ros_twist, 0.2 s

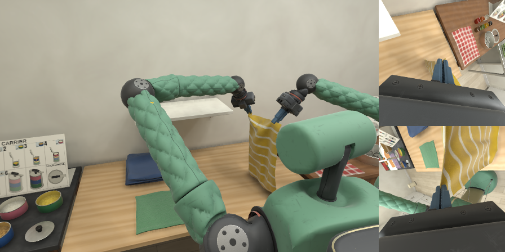R 554 -139 437, -5 64 -77, 6 -76 -64, 2. L 775 -112 410, 30 -53 -79, -56 -77 31, 2. Base. Camera -326 397 850, 90 -15 -41, -17 -98 -2

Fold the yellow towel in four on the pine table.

right_twist: {linear: {x: -0.007, y: 0.109, z: -0.041}, angular: {x: 0.00, y: 0.00, z: 0.00}}
right_gripper: {position: 0.002}
left_twist: {linear: {x: -0.005, y: 0.108, z: -0.053}, angular: {x: 0.00, y: 0.00, z: 0.00}}
left_gripper: {position: 0.004}
cmd_vel: {linear: {x: 0.000, y: 0.000}, angular: {z: 0.00}}
